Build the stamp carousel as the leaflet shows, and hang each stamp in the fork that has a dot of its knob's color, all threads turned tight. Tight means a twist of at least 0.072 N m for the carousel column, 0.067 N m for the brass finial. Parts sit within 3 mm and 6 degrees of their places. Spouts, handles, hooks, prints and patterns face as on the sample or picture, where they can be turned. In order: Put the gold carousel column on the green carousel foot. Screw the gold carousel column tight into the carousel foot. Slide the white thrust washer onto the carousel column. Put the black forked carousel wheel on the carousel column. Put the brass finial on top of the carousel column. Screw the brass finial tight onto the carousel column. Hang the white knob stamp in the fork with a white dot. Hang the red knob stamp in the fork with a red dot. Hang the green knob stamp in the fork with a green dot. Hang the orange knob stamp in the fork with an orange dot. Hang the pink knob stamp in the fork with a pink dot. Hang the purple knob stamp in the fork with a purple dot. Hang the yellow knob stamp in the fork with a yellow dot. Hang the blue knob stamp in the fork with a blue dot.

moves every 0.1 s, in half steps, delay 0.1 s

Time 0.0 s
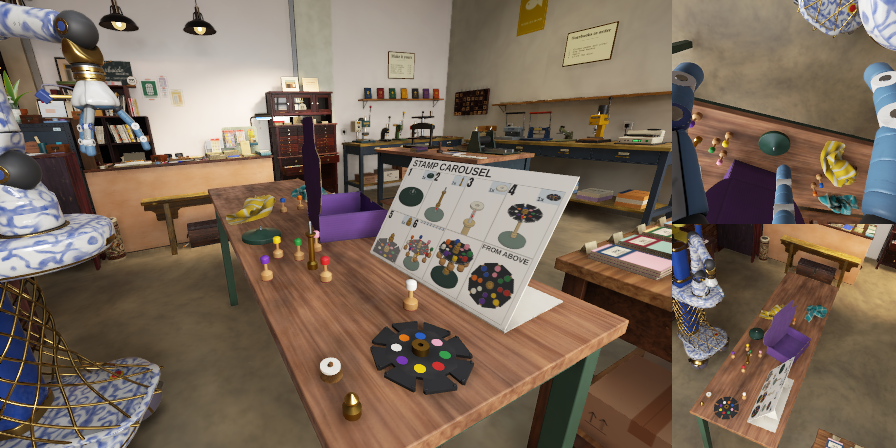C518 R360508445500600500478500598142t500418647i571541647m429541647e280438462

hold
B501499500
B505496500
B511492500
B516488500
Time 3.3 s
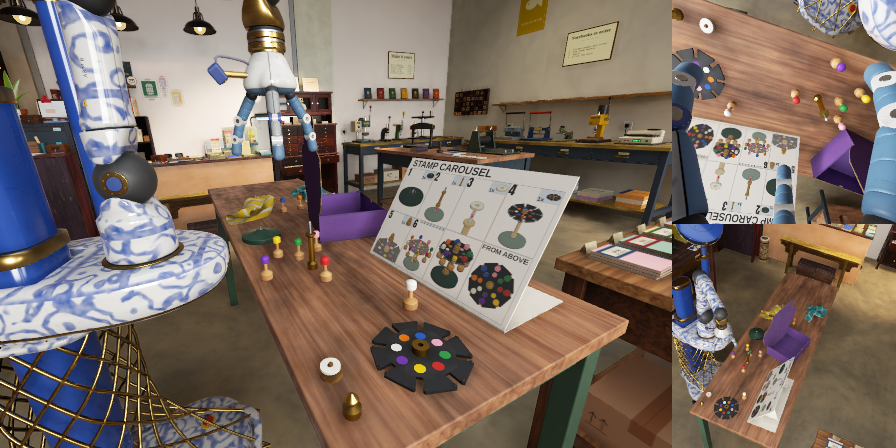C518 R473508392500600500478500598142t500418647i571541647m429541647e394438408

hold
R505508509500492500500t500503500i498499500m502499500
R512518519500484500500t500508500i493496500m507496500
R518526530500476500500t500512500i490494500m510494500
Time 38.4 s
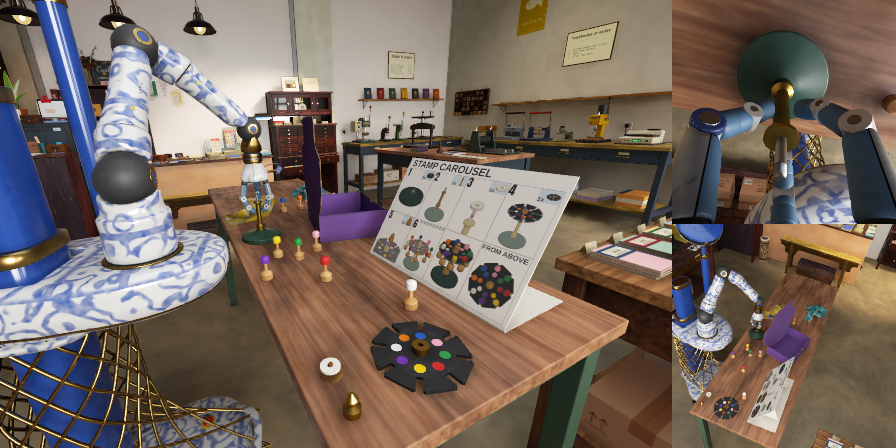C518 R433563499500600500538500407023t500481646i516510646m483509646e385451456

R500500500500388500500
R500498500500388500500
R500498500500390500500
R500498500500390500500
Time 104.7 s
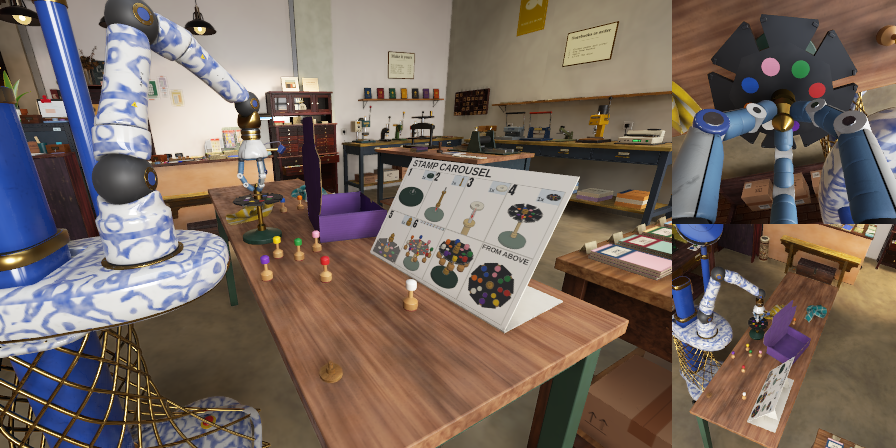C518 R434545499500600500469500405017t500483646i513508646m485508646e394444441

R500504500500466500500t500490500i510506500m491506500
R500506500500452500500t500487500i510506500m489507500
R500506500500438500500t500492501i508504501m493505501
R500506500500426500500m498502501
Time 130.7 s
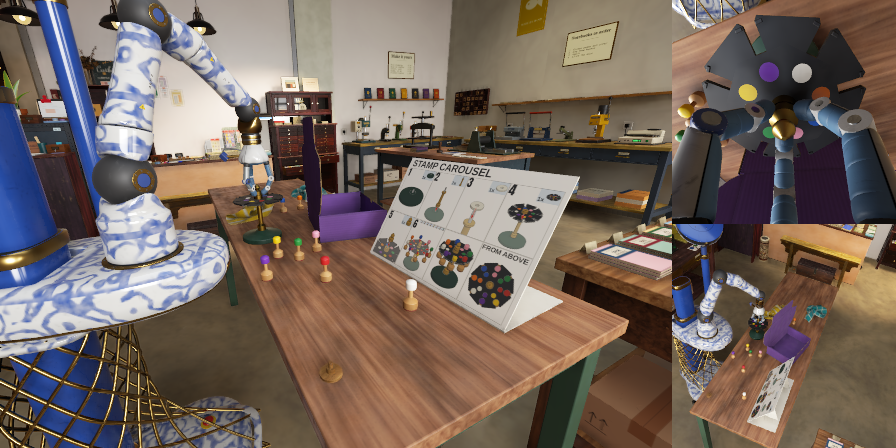C518 R434549500500600500555500583019t500482646i515509646m485509646e401443439

R500498500500606500500
R499498498500606500500
R500498500500608500500i487490492
R500498500500608500500
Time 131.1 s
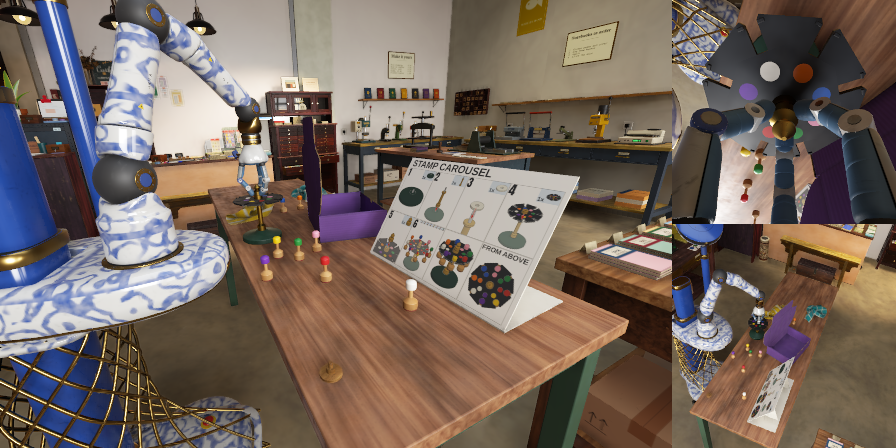C518 R434549500500600500598500521019t500482646i515509646m485509646e400444440

R500498500500606500500
R498498501500608500500e485500506
R500498500500608500500t500510496i488493494m509492495
R500498500500604500500t500509496i488497495m505490496
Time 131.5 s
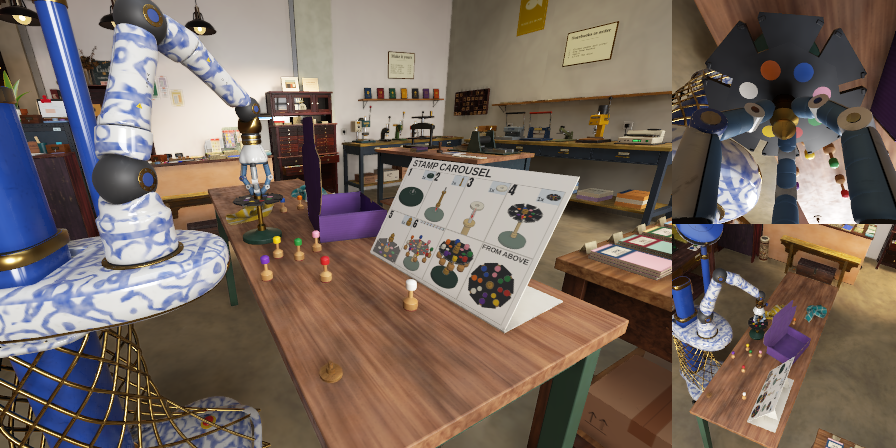C518 R434549499500600499585500447020t500482646i518505646m488512645e397444441

R503500501500592500500t500510495i485498493m506487494
R499500498500572500500t500508496i487502495m505487495
R499498498502542499500i487505496m505486495
Rt500509496i485506495m506484494
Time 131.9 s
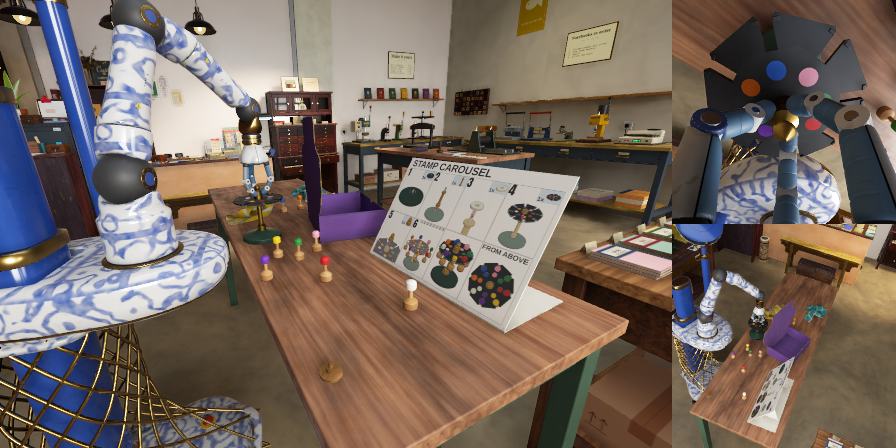C518 R434549500500600500548500412019t500483646i517501645m487513645e396444442

R499498498500504500500t500510495i482506494m507482492
R499498498t500511495i481507494m508481492
Ri481508494m507481492
Rt500508496i486503495m508488494
Rt500503499i495501499m502495499
Rt500499500i501500500m499500500
Rt500499500i501501500m498500500
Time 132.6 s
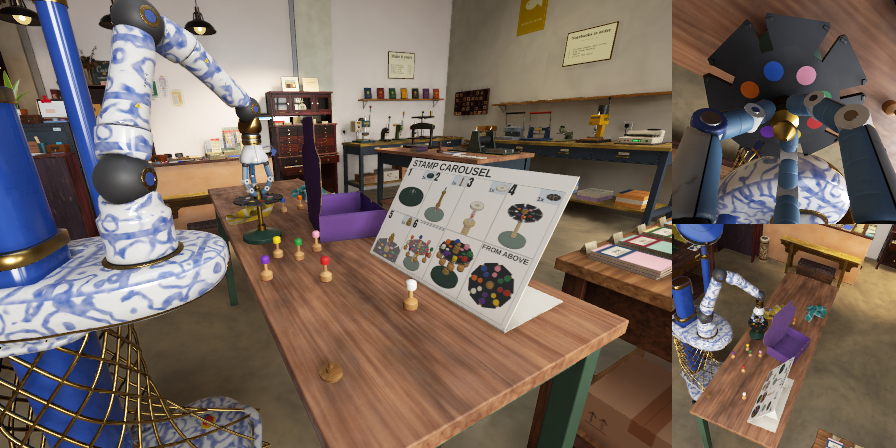C518 R434549500500600500547500412021t500482646i518501645m487514646e396444441

Rt500498500i501502500m498500500
Rt500498500i501503500m498501500
Rt500498500i501503500m498501500
hold
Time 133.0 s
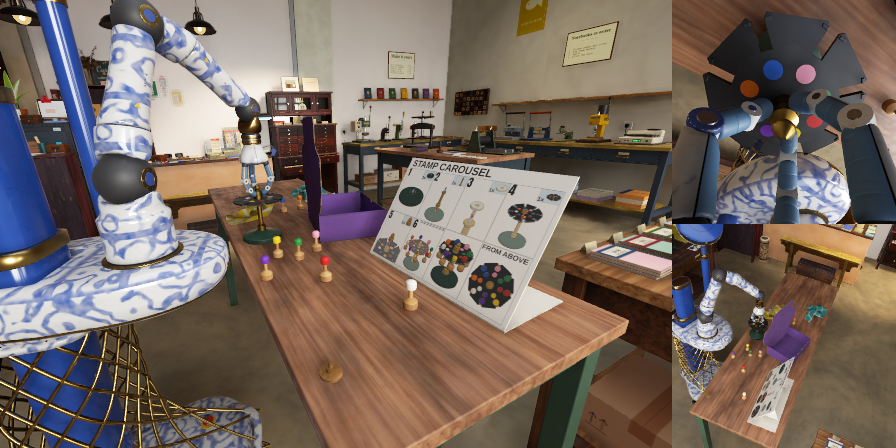C518 R434549500500600500547500412026t500479646i521503645m485515646e396444441

R500498500
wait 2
Rt500499500i500504501m498498501
R500498500t500498500i500506501m497498501
R500496500i500506501m497498500
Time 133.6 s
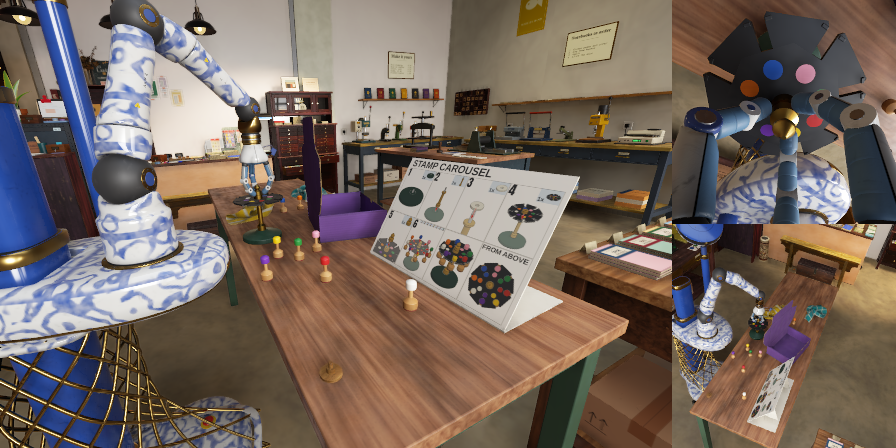C518 R434549500500600500547500412028t500478646i521506646m483514646e396444441

R500492500m498499500
R500474500t500499500i500502500m498499500
R500456500
R501452497i500501500
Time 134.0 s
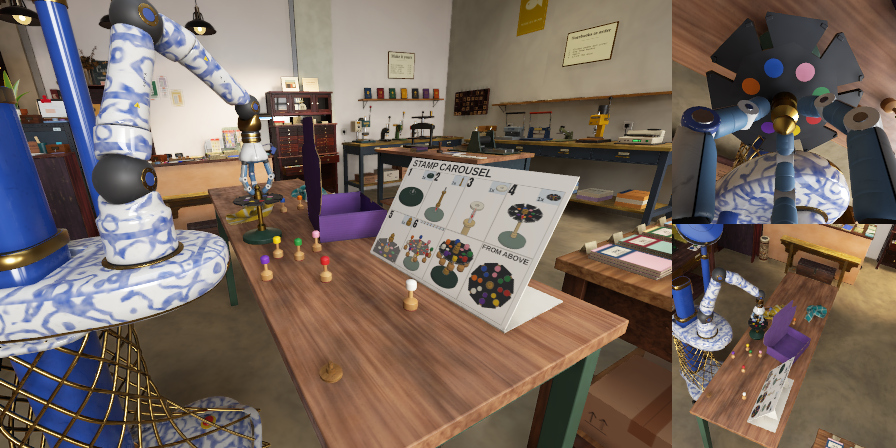C518 R434545500500600500547500412031t500477646i520511646m480512646e396443439

R500462500
R500478500
hold
hold
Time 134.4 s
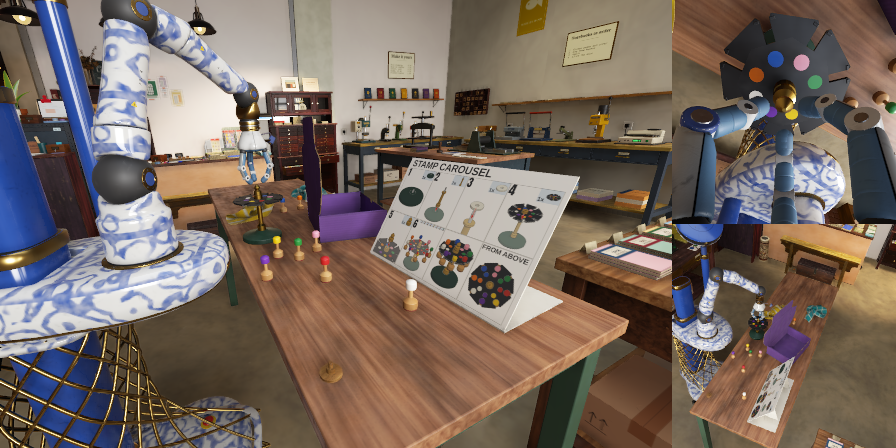C518 R434538499500600500547500412031t500476646i520511646m480512646e396442436

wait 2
R500500500
hold
R500502500
hold
R500500500
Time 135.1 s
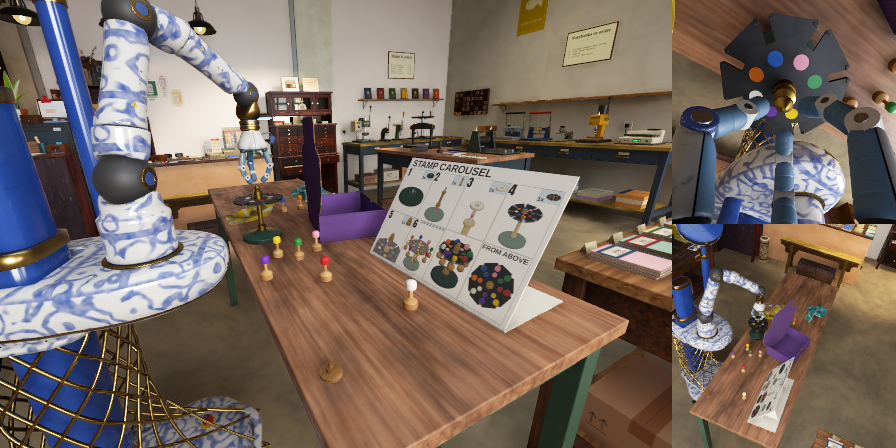C518 R434539499500600500547500412031t500476646i520511646m480512646e396442436

hold
R502498499
R510490492500498500500
R521478481
R540458465500496500500
R558440450500494500500
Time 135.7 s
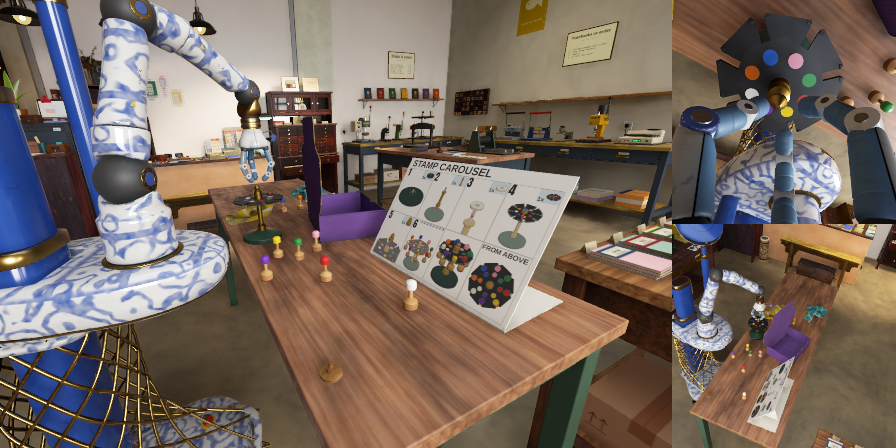C518 R437536497500600500548500412031t500476646i520511646m480512646e396441433

R569428439500492500500
R576426435500492500500
R579430433499492498500
R582436430497492499500
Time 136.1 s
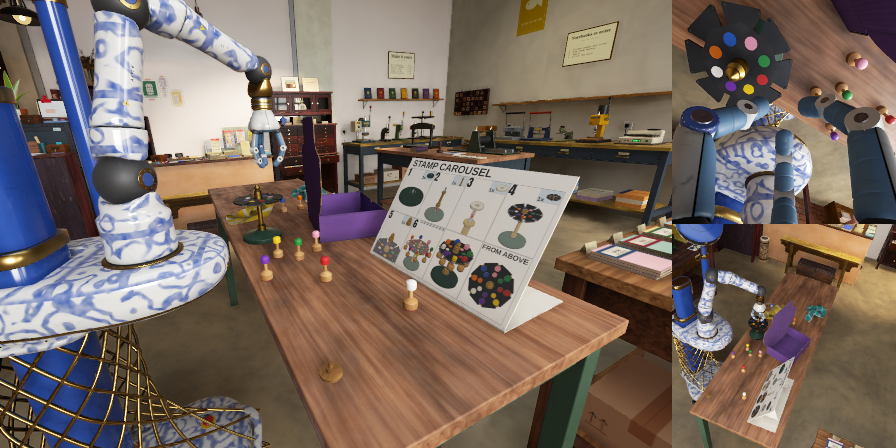C518 R451521484500600501552501415031t500476646i520511646m480512646e398440425

R585444427498490501500
R588456423498488501500
R591478418499486498500
R592502415499486498500
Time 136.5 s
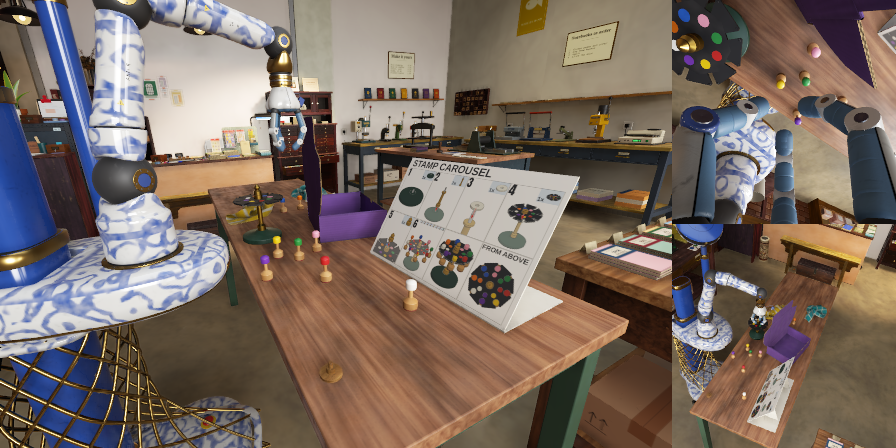C518 R469510469499600500559501419031t500476646i520511646m480512646e402440425

R588522412499488498500e535512529
R582538413497490499500e541516529
R576550413499492498500e548518524
R573556412499494498500
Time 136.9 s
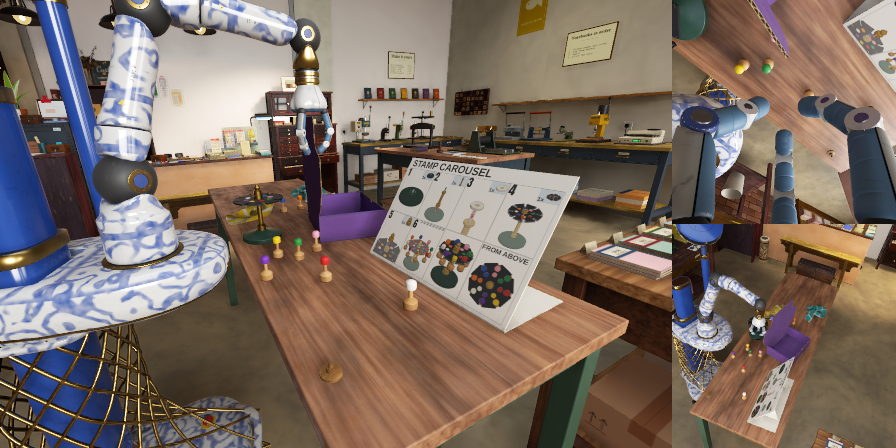C518 R487516451499600500565500424031t500476646i520511646m480512646e411443431

R570560413499496498500
R568564414499496498500
R565568413499496498500
R566568415499496498500
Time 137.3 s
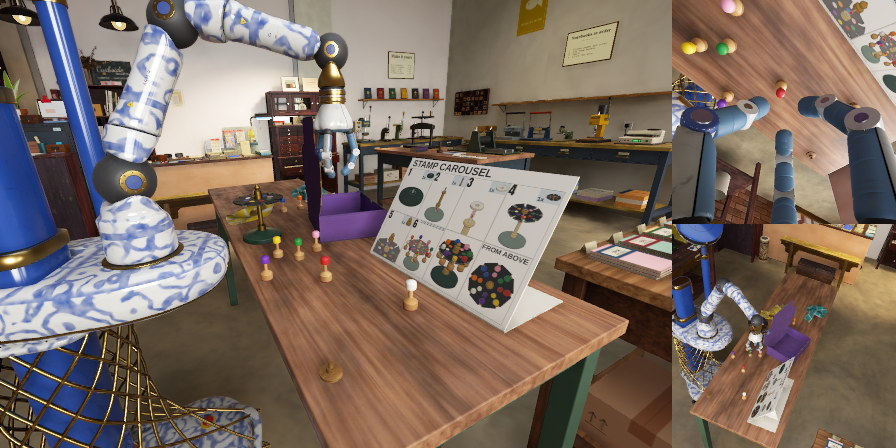C518 R502528433499600500568501427031t500476646i520511646m480512646e425449434

R564568415
R564568415499498498500
R566568415499496498500
R566568415
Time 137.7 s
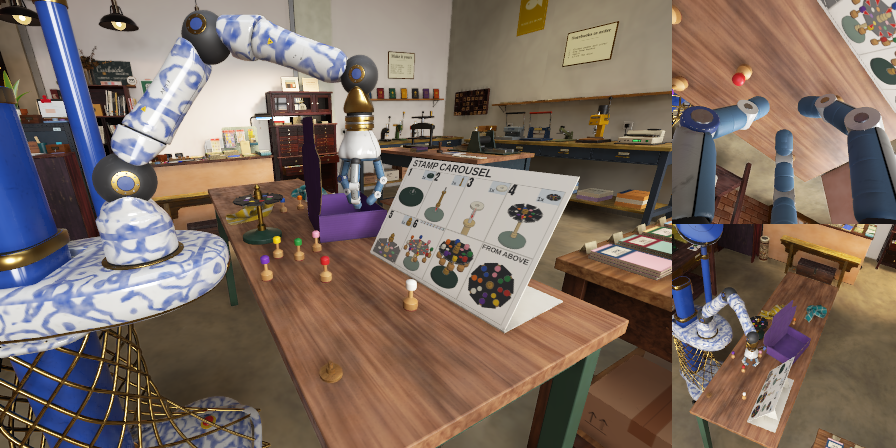C518 R515543415499600500570501428031t500476646i520511646m480512646e442459431

R566568415499496498500
R564566415
R560564423501498497500
R553560432501498497500
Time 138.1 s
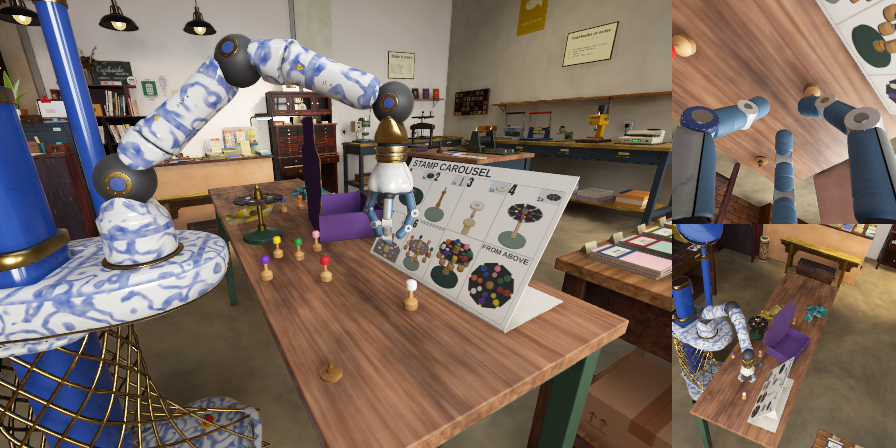C518 R529557397499600500571501430031t500476646i520511646m480512646e458473421

R535552457
R516540481
R506520498
R503506501
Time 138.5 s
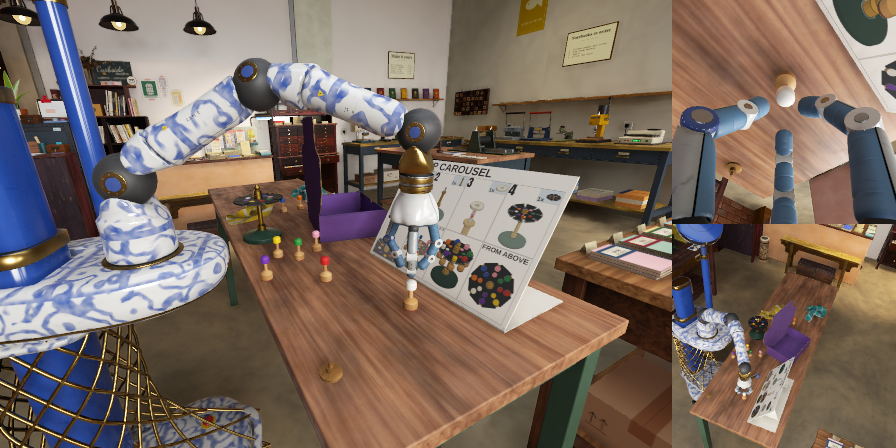C518 R535567389499600500572501431031t500476646i520511646m480512646e463480417

hold
hold
hold
hold
R498508501
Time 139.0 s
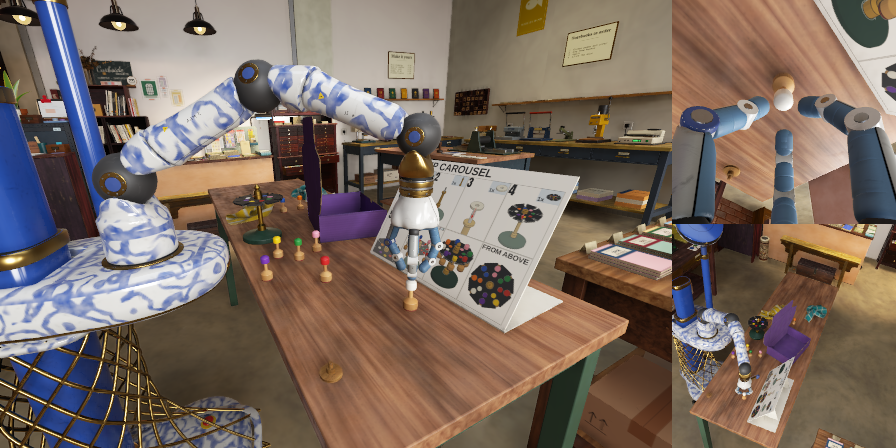C518 R535567389500600500572500431031t500476646i520511646m480512646e463480417

R497516499t500502500i499499500m501499500
R497524499i497498499m503498499
R499528498t500501500i499500500m501499500
R500526500t500501499i498499499m503499499
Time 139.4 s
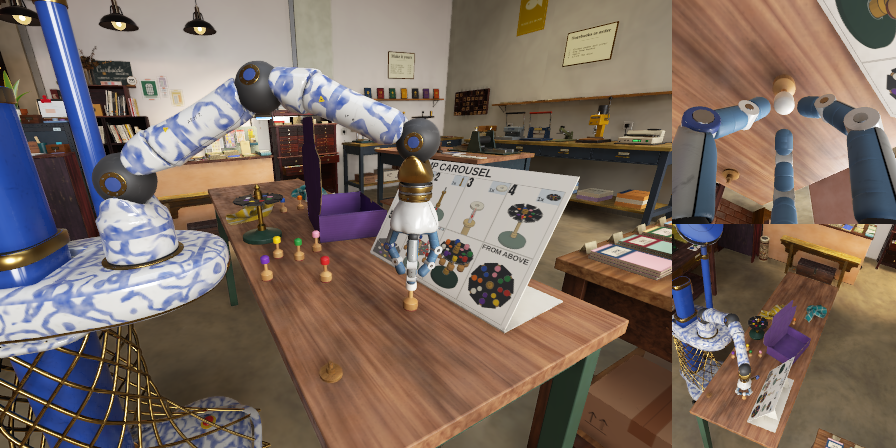C518 R535571389500600500572500431028t500478646i519510646m481511646e464482417

R500520500t500505499i494497498m506496498
Rt500501500i499500500m501500500
R500504500t500503499i497498499m503498499
Rt500497501i503502502m496502502
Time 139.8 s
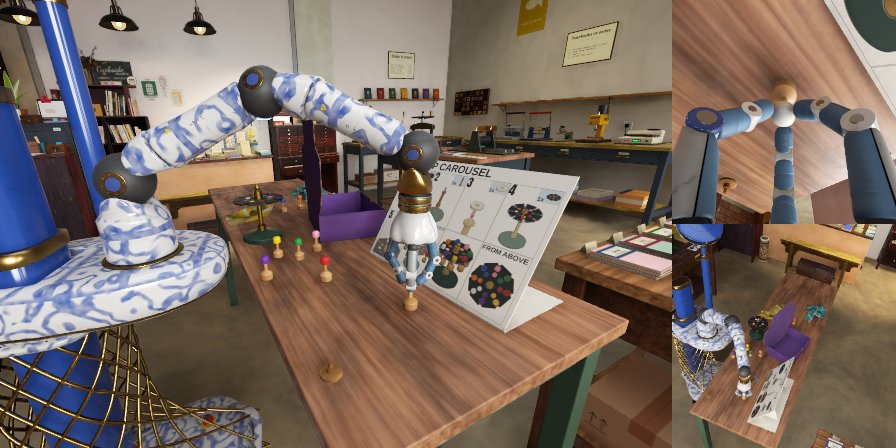C518 R535574389500600500572500431021t500480645i516509645m484509645e464483417

Rt500502501i499499501m501499501
Rm502499501
Rt500504501i497498501
Rt500504500i497498500m504498500
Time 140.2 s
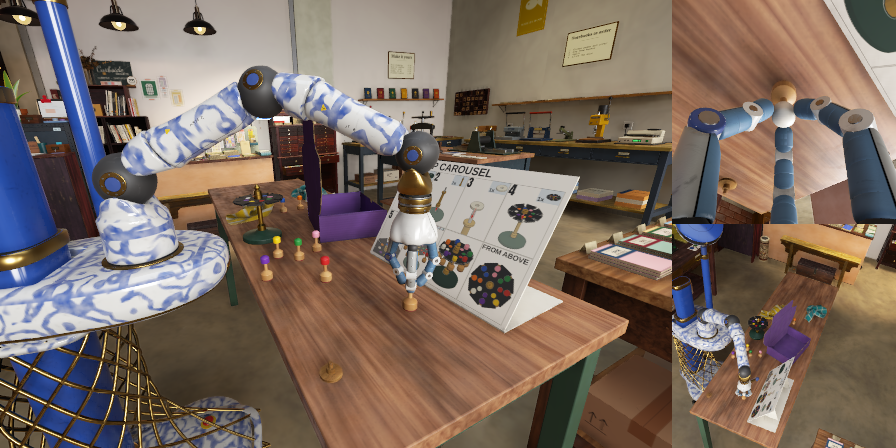C518 R535574389500600500572500431020t500482646i516509646m485509646e464483417

Rt500500499i501500500m502499500
Rt500503498i496498498m504498498
Rt500506497i492495496m508495496
Rm507496496
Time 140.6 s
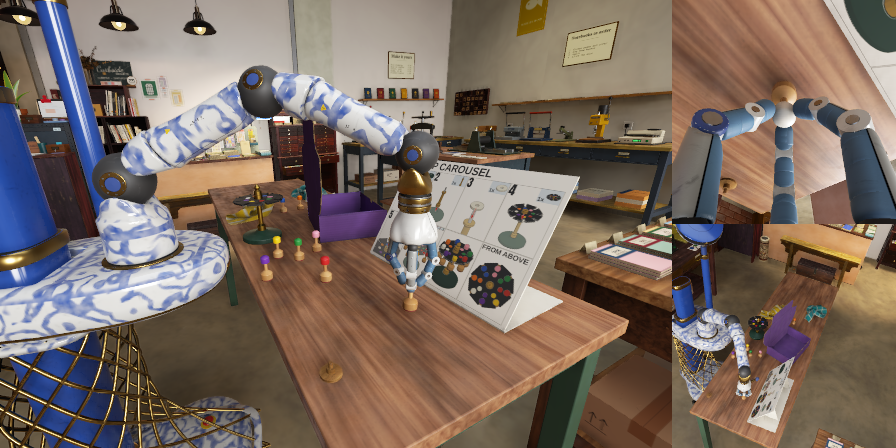C518 R535574389500600500572500431018t500483646i515509647m486508646e464483417

Ri492496496
hold
hold
R500482500t500506498i492495496m507496496
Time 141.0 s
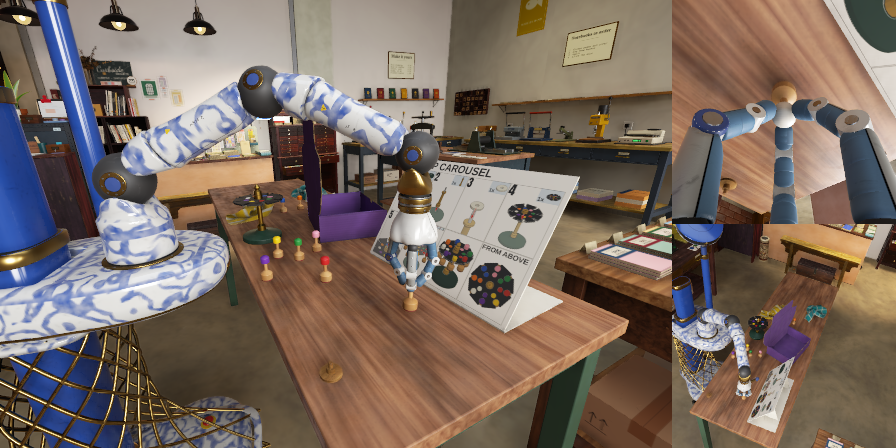C518 R535574389500600500572500431017t500483646i514508646m486508646e464483417

R498462501e491486510
R493434509500498500500
R484414521m508496496
R470406539500496500500t500507497i491495495
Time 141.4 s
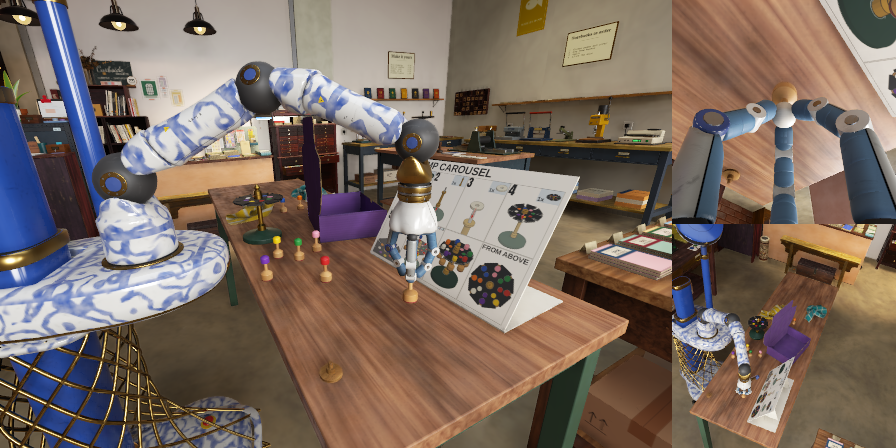C518 R534565390500600500573500431016t500483646i514508646m487508646e461477419

R456410558500494500500i490494495m509495496
R442420578500492500500t500508496m509495495
R433430588499492503500
R429434594499490503500
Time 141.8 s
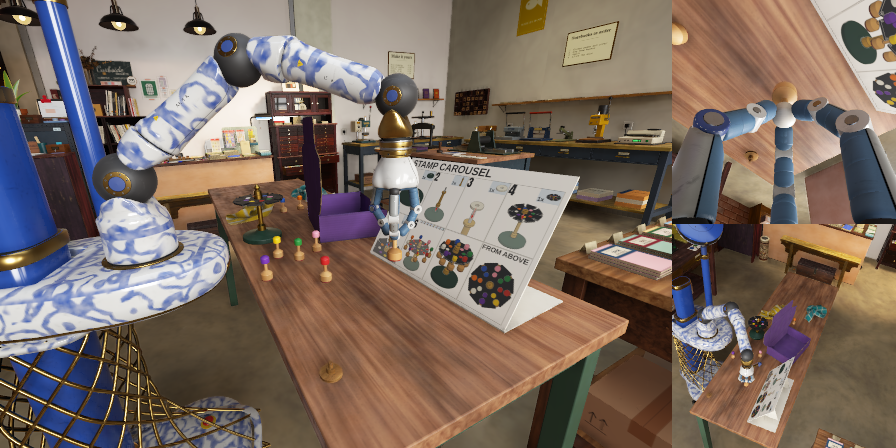C518 R524547403501600500576499434016t500484646i514508646m487508646e446462427

R429436594501490502500
R427436594501492502500
R427436594501492502500
R430436596499490503500
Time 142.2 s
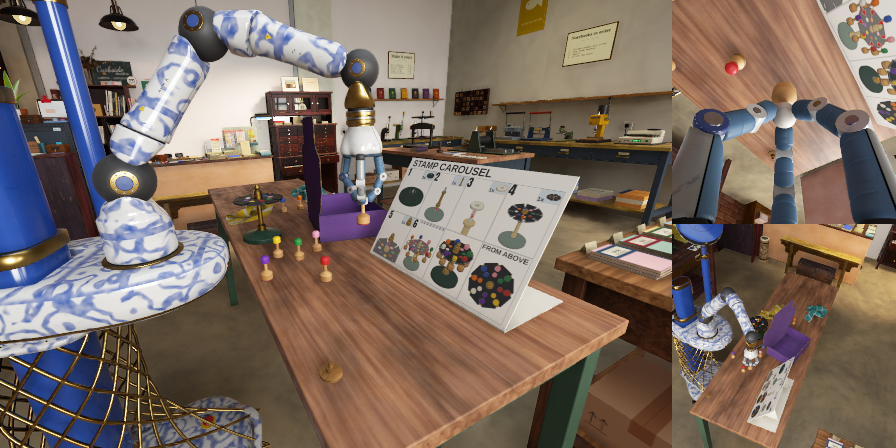C518 R509534422501600500579499439016t500484646i514508646m487508646e428450431

R430438596499490503500
R426442597501490504500
R423446596501490502500
R421452597501492502500
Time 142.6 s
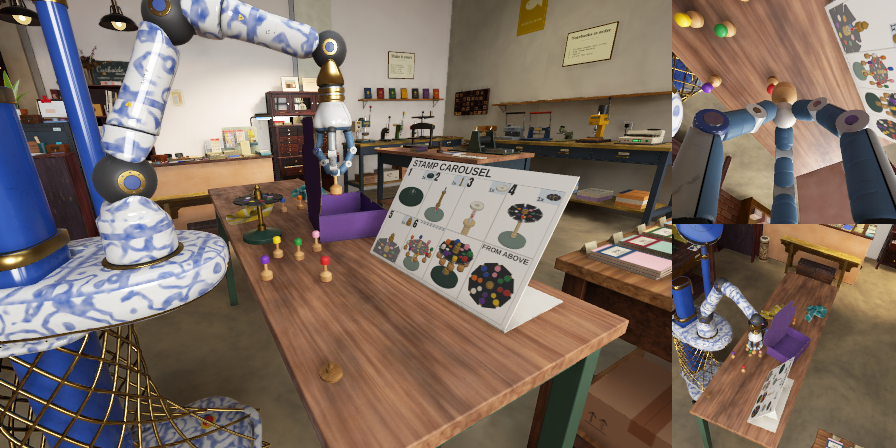C518 R494521441501600500584499445016t500484646i514508646m487508646e413443429

R418458598501492502500
R416468599501490502500
R414476599501490502500
R411486598501490502500t500507497i489494494
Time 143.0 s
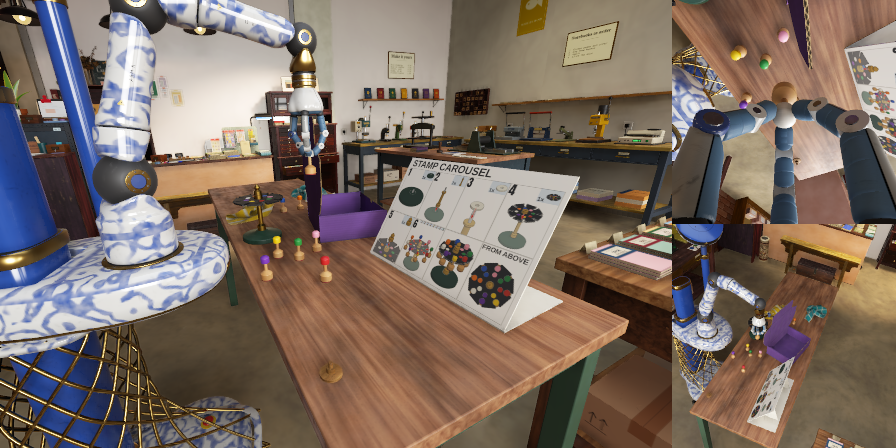C518 R477513461501600500587499451016t500484646i514508646m487508646e404441426

R411492596501490502500
R408500595501492502500
R408506595501492502500
R408510595501490502500
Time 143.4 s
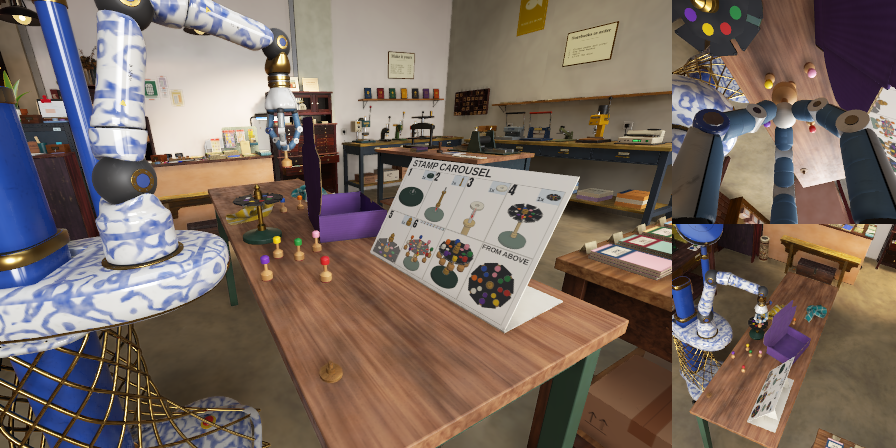C518 R458512482501600499590499456016t500484646i514508646m487508646e400440426

R407510593501490502500
R407512592501492502500e484506536
R406518590503492501500
R402532580503490501500
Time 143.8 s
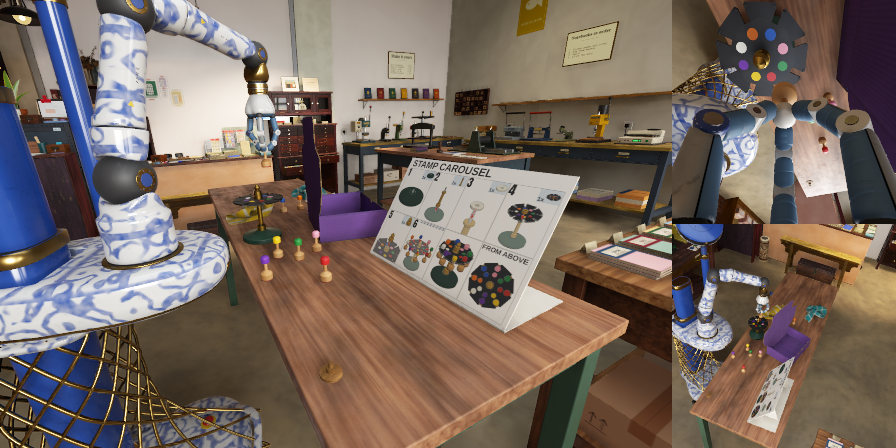C518 R439515501500600499593499462016t500484646i514508646m487508646e397441434

R401546566501492502500
R402564546501492502500
R407582525
R416596500502494499500
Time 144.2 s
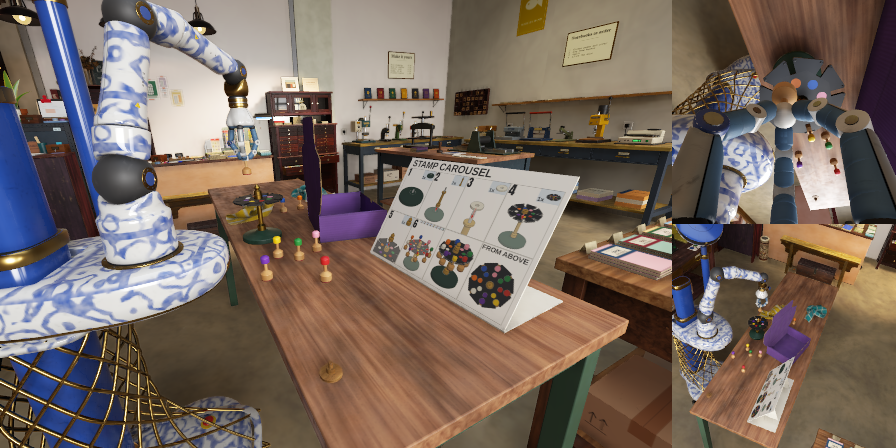C518 R418526514500600499595500468016t500484646i514508646m487508646e393443440

R431598482
R459586471501496502500
R485568467501498502500
R511542474
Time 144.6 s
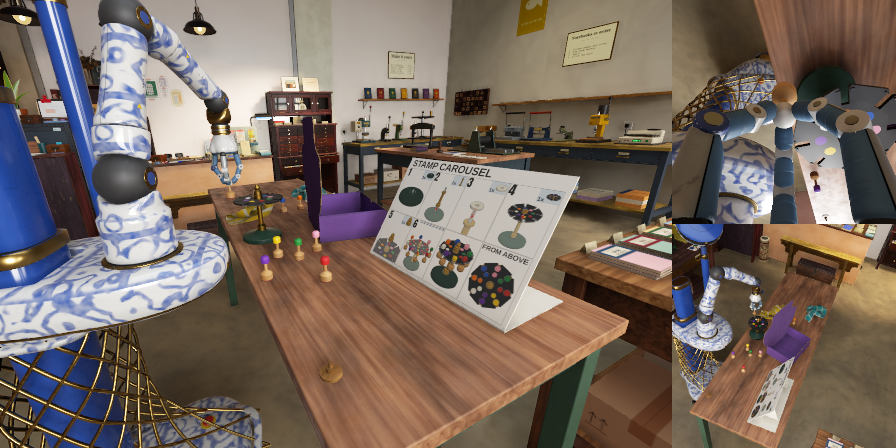C518 R407545510500600499596500471016t500484646i514508646m487508646e391443441

R525520482
R522506491
hold
Ri490493494m510496495
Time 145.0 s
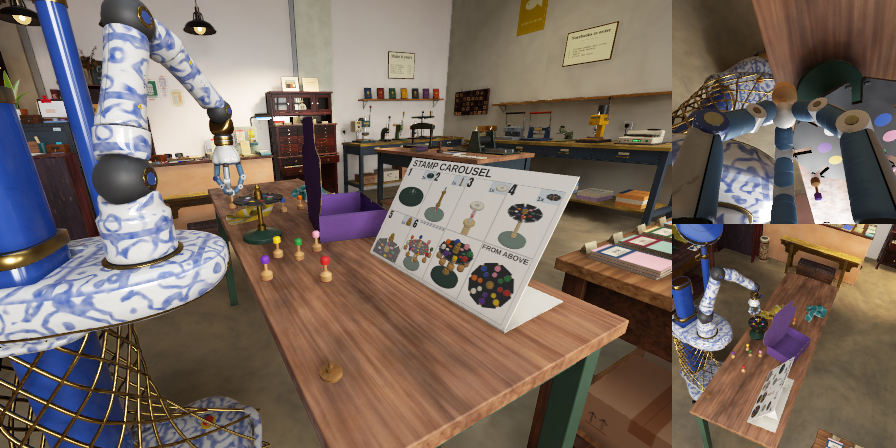C518 R410549507500600500596500471016t500484646i514508646m487508646e392443441

hold
R502500499
R509500496
R519500495
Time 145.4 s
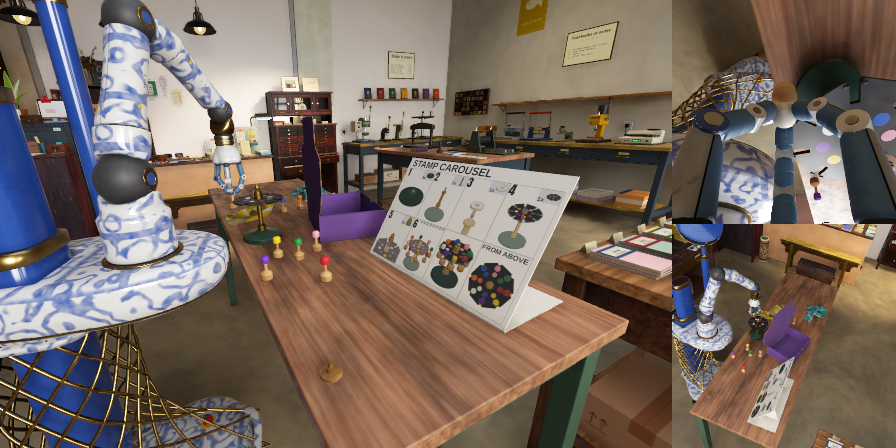C518 R410549507500600500596500471016t500484646i514508646m487508646e392443441

R525500493
R529502491
R529502491
R527502492
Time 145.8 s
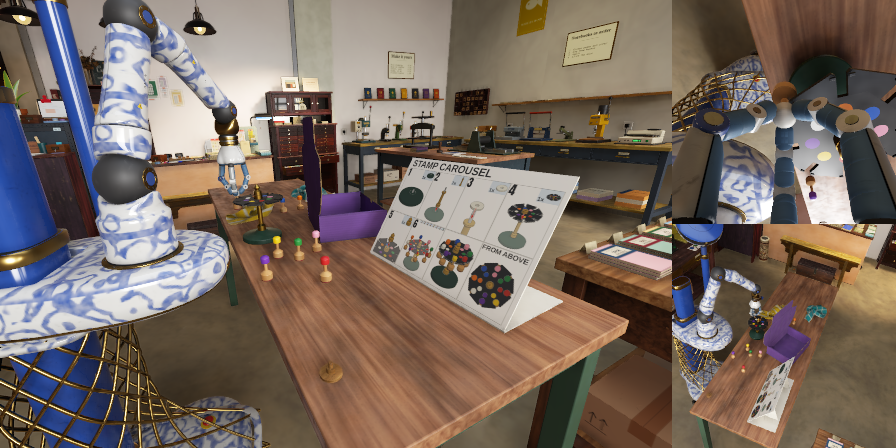C518 R416550505500600500596500471016t500484646i514508646m487508646e394443440

R517504494
R509508496t500505498i492495496m507496497
Rt500502499i497498499m502499499
Rt500499500i501500500m499500500
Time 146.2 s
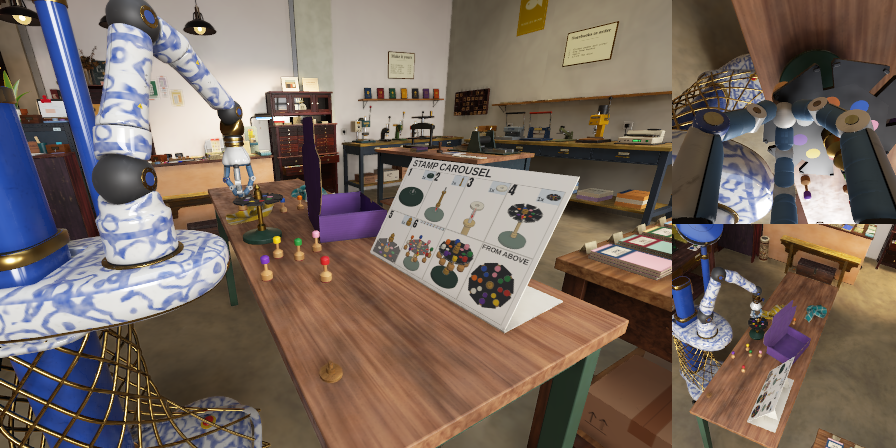C518 R419551504500600500596500471016t500484646i514508646m487508646e395444441

Rt500499500i501501500m499501500
Rt500498500i501501500m499501500
R500500500t500498500i502501500m498501500
Rt500497500i502501500m498502500
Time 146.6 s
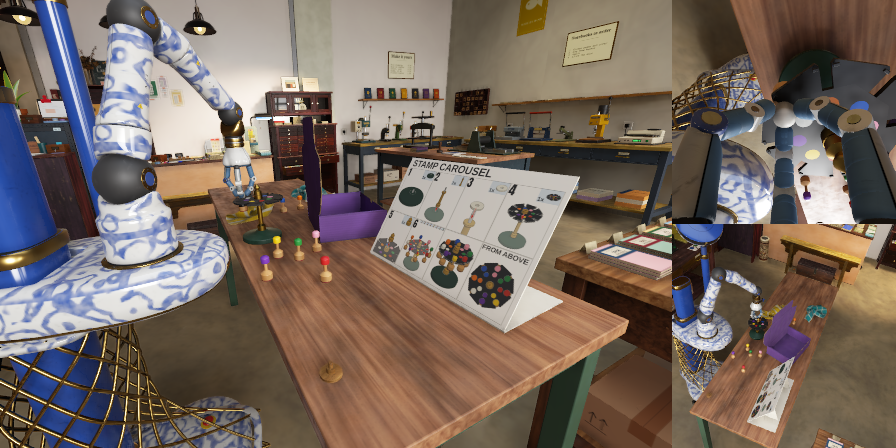C518 R419551504500600500596500471021t500481646i516509646m485509646e395444441

Ri502501500m497502500
Rt500498500i502501500
Rm498501500
Rt500499500
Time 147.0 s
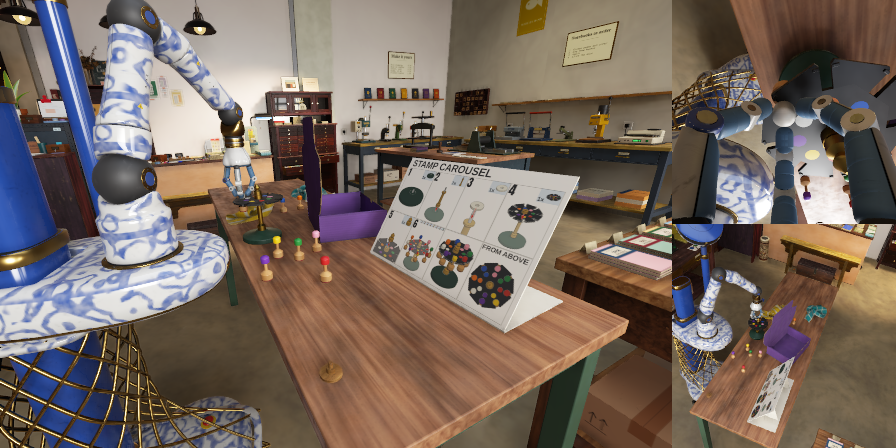C518 R419551504500600500596500471028t500478646i519511646m482511646e395444441

Rm499500500
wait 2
R500484500
R502464499
R505436496
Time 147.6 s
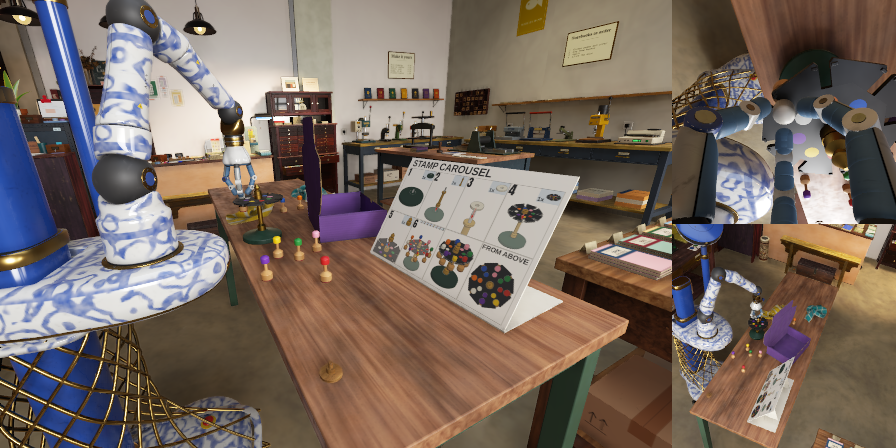C518 R419548504500600500596500471028t500478646i519511646m481511646e394443439

R515418490500502500500t500498500i502501500m498501500
R537428475500508500500
R560454460500514500500
R582492445500518500500
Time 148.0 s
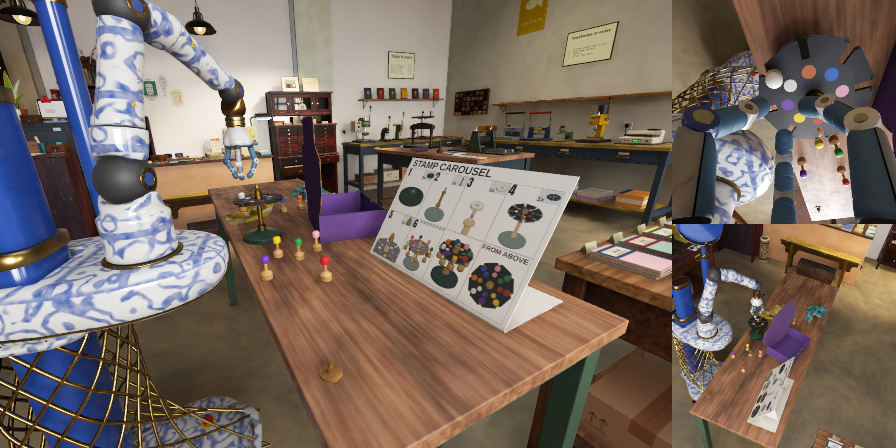C518 R426534499500600500594500466031t500476646i521512646m480512646e395440431

R595520434498520501500
R598536426498520501500
R594540421499518498500
R587540413499516498500
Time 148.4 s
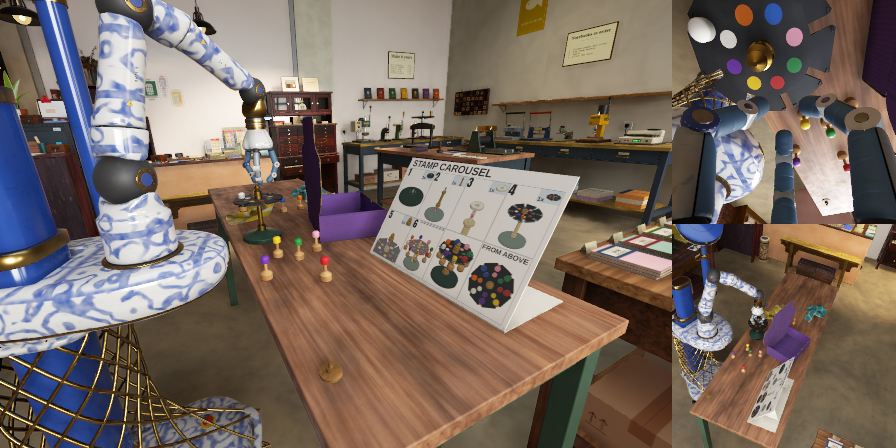C518 R446540485499600500588501453032t500476646i521512647m479512646e399440429

R579538405499516498500
R568538397499514498500
R559536392499510498500e512500493
R554534389499510498500
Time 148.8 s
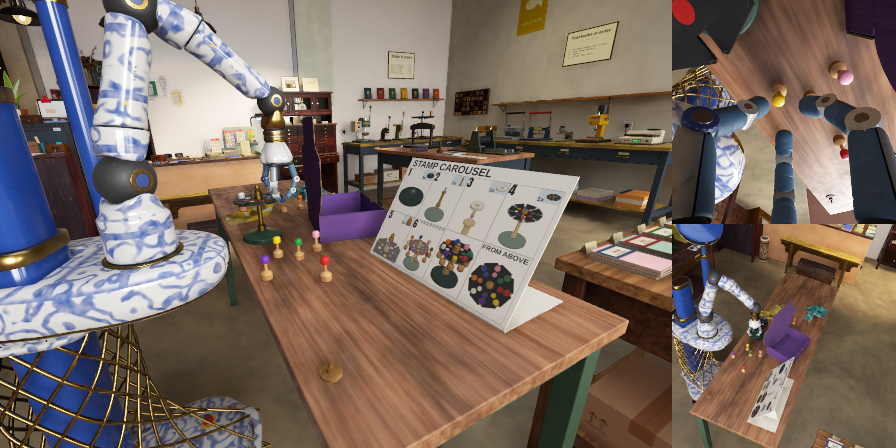C518 R461548464499600501583501445032t500476646i521512647m479512646e403441428

R556532390499512498500
R562534393497516499500
R569534394497520499500
R573534399497524499500
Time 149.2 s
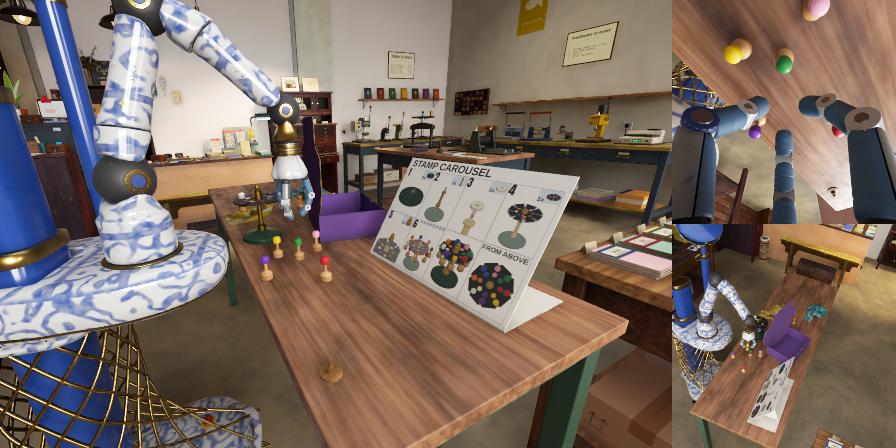C518 R473555441499600500577501436032t500476646i521512647m479512646e411443429

R577534404499524498500
R572534414499524498500
R563532429499522498500
R539534457499514498500
